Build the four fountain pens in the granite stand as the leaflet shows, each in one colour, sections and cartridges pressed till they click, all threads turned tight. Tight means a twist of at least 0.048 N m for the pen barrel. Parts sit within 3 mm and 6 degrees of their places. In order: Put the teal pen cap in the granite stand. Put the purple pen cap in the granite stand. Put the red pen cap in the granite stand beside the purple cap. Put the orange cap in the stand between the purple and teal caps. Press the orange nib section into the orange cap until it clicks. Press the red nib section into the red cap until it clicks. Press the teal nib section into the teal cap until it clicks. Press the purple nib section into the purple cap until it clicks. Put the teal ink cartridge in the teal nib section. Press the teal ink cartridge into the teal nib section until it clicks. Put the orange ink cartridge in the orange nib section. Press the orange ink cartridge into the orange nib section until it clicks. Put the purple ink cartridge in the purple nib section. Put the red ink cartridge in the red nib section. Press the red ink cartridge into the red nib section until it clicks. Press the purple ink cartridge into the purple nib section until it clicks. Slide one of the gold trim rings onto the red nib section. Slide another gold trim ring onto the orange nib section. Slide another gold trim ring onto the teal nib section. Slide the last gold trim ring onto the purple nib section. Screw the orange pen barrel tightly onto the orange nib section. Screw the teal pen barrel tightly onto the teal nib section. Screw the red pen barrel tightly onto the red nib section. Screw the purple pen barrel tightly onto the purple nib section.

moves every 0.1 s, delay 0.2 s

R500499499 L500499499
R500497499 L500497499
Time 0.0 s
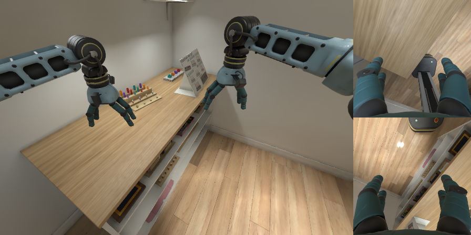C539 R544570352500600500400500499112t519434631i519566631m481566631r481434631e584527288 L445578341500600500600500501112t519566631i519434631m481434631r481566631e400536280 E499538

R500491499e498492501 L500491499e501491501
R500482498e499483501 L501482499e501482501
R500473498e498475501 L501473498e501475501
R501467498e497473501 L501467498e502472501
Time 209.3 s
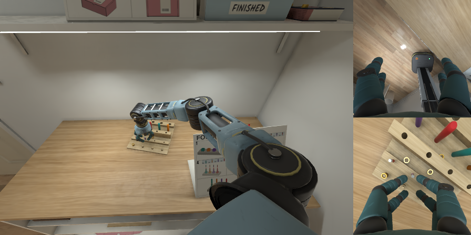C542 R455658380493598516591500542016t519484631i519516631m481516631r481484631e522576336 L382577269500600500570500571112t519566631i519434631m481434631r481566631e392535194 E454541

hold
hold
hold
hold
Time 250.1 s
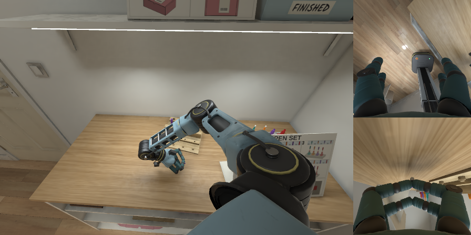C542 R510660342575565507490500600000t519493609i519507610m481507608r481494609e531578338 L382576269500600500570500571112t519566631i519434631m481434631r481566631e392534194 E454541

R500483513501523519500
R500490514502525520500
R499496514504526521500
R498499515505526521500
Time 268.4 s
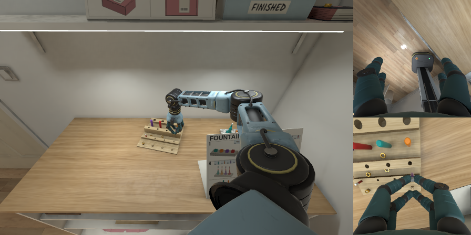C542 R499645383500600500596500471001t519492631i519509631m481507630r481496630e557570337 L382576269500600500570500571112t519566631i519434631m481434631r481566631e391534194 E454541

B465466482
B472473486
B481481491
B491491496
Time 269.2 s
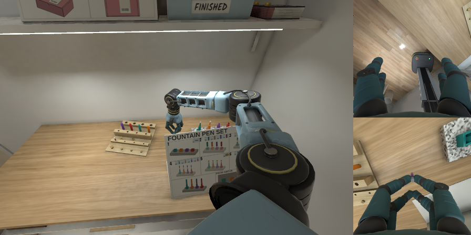C542 R499645383501600500596499471001t519492631i519509631m481507630r481496630e558570338 L381577269500600500570500571112t519566631i519434631m481434631r481566631e392535194 E454541

hold
hold
hold
hold
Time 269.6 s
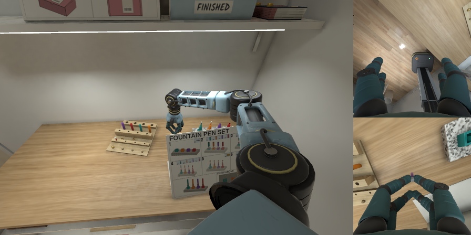C542 R499645383500600500596500471001t519492631i519509631m481507630r481496630e557570337 L382576269500600500570500571112t519566631i519434631m481434631r481566631e391534194 E454541

hold
R500499499
hold
hold
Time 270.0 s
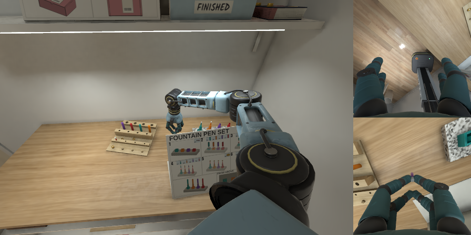C542 R499645383500600500596500471001t519492631i519509631m481507630r481496630e558570337 L382576269500600500570500571112t519566631i519434631m481434631r481566631e392534194 E454541

R503487499
R508476500
R523469502
R539471505
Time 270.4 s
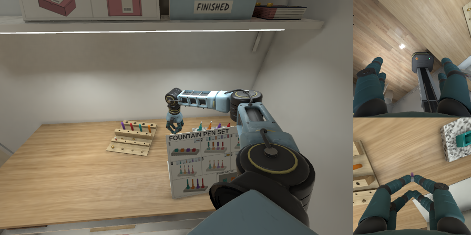C542 R500642383500600500596500471001t519492631i519509631m481507630r481496630e559569337 L382576269500600500570500571112t519566631i519434631m481434631r481566631e392534194 E454541

R554477507
R562482509t500513494i500478488
R565486509
R566487509
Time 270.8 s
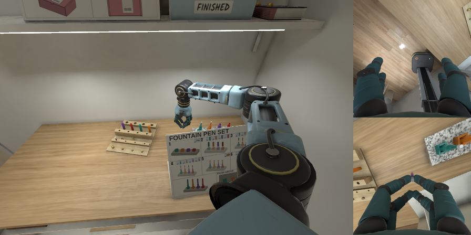C542 R516634386500600500596500471001t519492631i519509631m481507630r481496630e570564333 L382576269500600500570500571112t519566631i519434631m481434631r481566631e391535194 E454541

R566487509
R566486509
R565486509
R565488509
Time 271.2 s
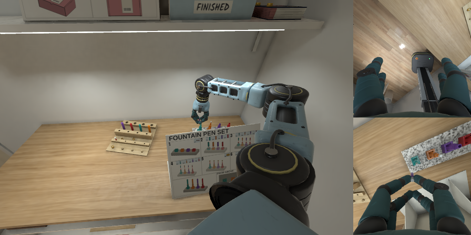C542 R539629389500600500596500471001t519492631i519509631m481507630r481496630e581559326 L382576269500600500570500571112t519566631i519434631m481434631r481566631e391535194 E454541

R561494508
R554502508
R540514505
R526524503
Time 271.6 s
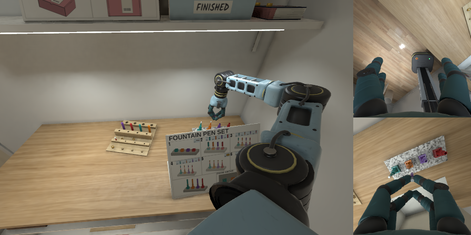C542 R562628393500600500596500471001t519492631i519509631m481507630r481496630e586557322 L381576269500600500570500571112t519566631i519434631m481434631r481566631e391535194 E454541

R514529501
R506527500
R502518499
hold
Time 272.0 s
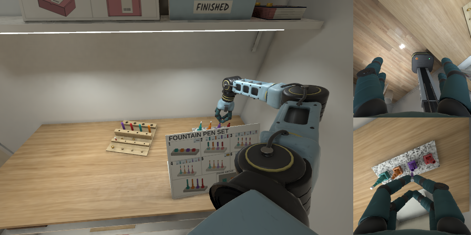C542 R567636394500600500596500471001t519492631i519509631m481507630r481496630e585558323 L381576269500600500570500571112t519566631i519434631m481434631r481566631e391535194 E454541

hold
hold
hold
hold
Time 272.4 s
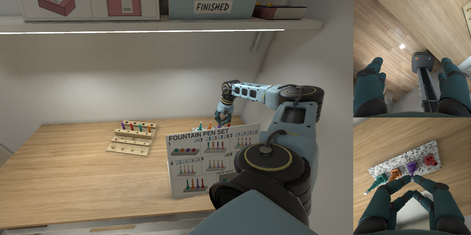C542 R567639394500600500596500471001t519492631i519509631m481507630r481496630e585558323 L381576269500600500570500571112t519566631i519434631m481434631r481566631e391535194 E454541

hold
hold
R499499499
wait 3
Rt500515493i500476486m500479488r500521487
R500500499t500516492i500474485m500478487r500522486
R500501499m500477487r500523486
R500502499
R500502499
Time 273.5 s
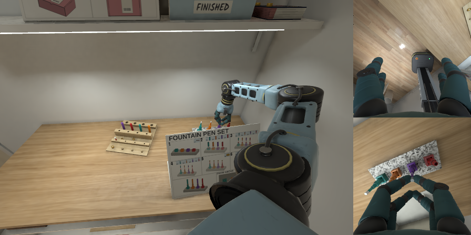C542 R567639394500600500596500471001t519492631i519509631m481507630r481496630e585559323 L381576269500600500570500571112t519566631i519434631m481434631r481566631e391535194 E454541

R500503498
R500504498
R500505498
R501505499
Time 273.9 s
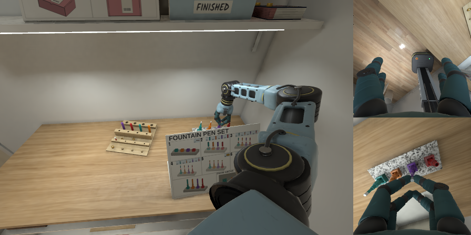C542 R567640394500600500596500471001t519492631i519509631m481506630r481496630e584559324 L381576269500600500570500571112t519566631i519434631m481434631r481566631e391535194 E454541

R501507499
R501509499
R501510499
hold
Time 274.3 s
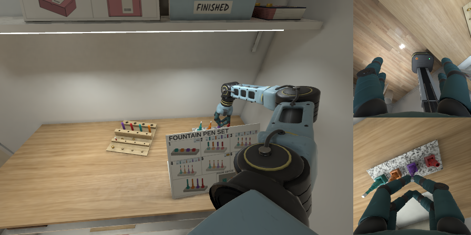C542 R567641394500600501596500471000t519492630i519509631m481506630r481496630e584559325 L381576270500600500570500571112t519566631i519434631m481434631r481566631e391535195 E454541

hold
R500503499
R500500499
R500497500
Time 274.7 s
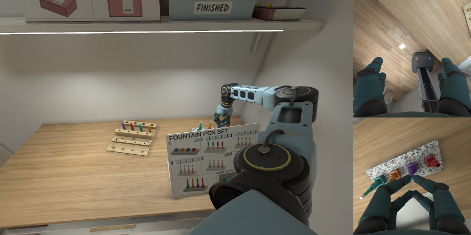C542 R567642395500600501596500471000t519492630i519509631m481506630r481496630e584560325 L381576270500600500570500571112t519566631i519434631m481434631r481566631e392535196 E454541

R500496499
R500496499
hold
R500497498
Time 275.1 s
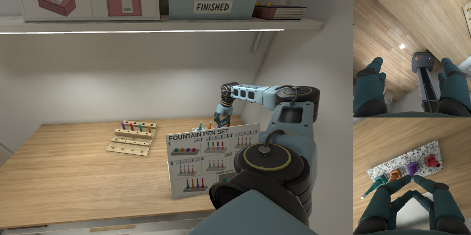C542 R567641394500600500596500471001t519492630i519509631m481506630r481496630e584559324 L381576269500600500570500571112t519566631i519434631m481434631r481566631e391535194 E454541

hold
hold
hold
Rt500512495i500480490m500483491r500518490
